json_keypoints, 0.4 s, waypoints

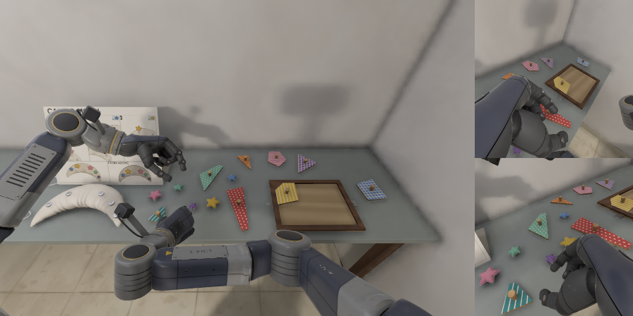R 434 196 847, 52 46 -72, 66 -75 0, 17, tips 15 24 124, 15 70 125, 6 43 74, -10 40 66, -22 39 60. L 462 159 1009, -47 -62 -63, -80 60 0, 17, tips 15 -24 124, 15 -69 125, 6 -44 74, -10 -40 66, -22 -39 59. Base. Head 0 41. Camera 117 2 1359, 75 0 -66, 0 -100 0
{"right": {"points": [371.7, 141.1, 933.4, 421.5, 210.3, 846.9, 446.0, 182.5, 846.8], "thumb": [15.4, 24.4, 124.5], "index": [14.8, 69.5, 125.4], "middle": [6.2, 43.3, 73.9], "ring": [-9.8, 40.2, 66.2], "little": [-21.6, 39.1, 59.9]}, "left": {"points": [518.7, 232.9, 1085.2, 447.7, 169.9, 1009.4, 477.1, 147.6, 1009.3], "thumb": [15.0, -24.4, 124.4], "index": [15.2, -68.8, 125.5], "middle": [6.5, -43.9, 73.8], "ring": [-9.6, -39.8, 66.1], "little": [-21.6, -39.1, 59.0]}, "base": [0.0, 0.0, 0.000], "head": [0.000, 0.721]}

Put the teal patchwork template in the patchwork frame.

{"right": {"points": [416.8, 205.0, 892.9, 466.7, 274.1, 806.4, 491.0, 246.6, 806.3], "thumb": [15.3, 24.5, 124.5], "index": [15.1, 68.5, 125.0], "middle": [6.1, 43.6, 73.5], "ring": [-9.9, 39.9, 65.9], "little": [-21.4, 39.1, 60.0]}, "left": {"points": [518.7, 233.1, 1085.2, 447.9, 170.1, 1009.3, 477.1, 148.0, 1009.3], "thumb": [15.1, -24.2, 124.4], "index": [15.1, -68.9, 125.5], "middle": [6.4, -43.8, 73.5], "ring": [-9.6, -39.9, 66.2], "little": [-21.4, -39.1, 59.0]}, "base": [0.1, 0.0, 0.000], "head": [-0.002, 0.720]}
